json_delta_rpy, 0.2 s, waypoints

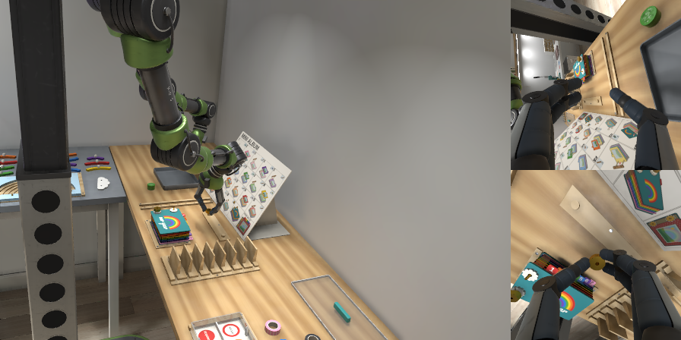R 398 124 879, 1 -1 -100, 75 -66 1, 14, tips 0 -16 144, 12 14 146, -12 16 146. L 400 434 950, -52 -69 -50, 24 45 -86, 40, tips 0 29 146, 12 -28 147, -12 -28 147. Base. Camera -83 -1160 1629, 41 82 -39, 91 -40 12

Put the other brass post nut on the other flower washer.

{"right": {"position": {"x": -53.7, "y": 20.3, "z": 12.3}, "rotation": {"roll": -0.1, "pitch": 0.1, "yaw": 12.0}, "grip": 0.00, "thumb": {"thumb_x": 0.0, "thumb_y": 13.0, "thumb_z": -5.1}, "index": {"index_x": 0.0, "index_y": -11.6, "index_z": -4.5}, "middle": {"middle_x": 0.0, "middle_y": -10.4, "middle_z": -3.9}}, "left": {"position": {"x": 0.0, "y": 0.9, "z": -0.4}, "thumb": {"thumb_x": 0.0, "thumb_y": -0.5, "thumb_z": -0.1}, "index": {"index_x": 0.0, "index_y": 0.6, "index_z": -0.1}, "middle": {"middle_x": 0.0, "middle_y": 0.6, "middle_z": -0.1}}, "base": {"forward": 0.0, "left": 0.1, "turn_left": 0.0}}
